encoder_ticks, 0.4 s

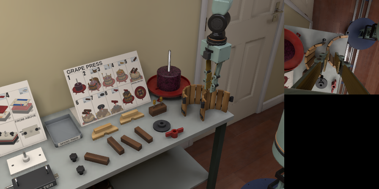R joints -27 33 143 -6 3 -58, 448 208 928, 1 0 -100, -100 -2 -1, 25. Torso joints 187. Base. Camera -413 1122 1680, 72 -43 -55, -52 -85 -2
1745,2428,3680,1980,2080,1384,25,187,0,0,2048

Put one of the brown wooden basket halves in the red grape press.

1752,2436,3594,2060,2164,1278,34,187,0,0,2048
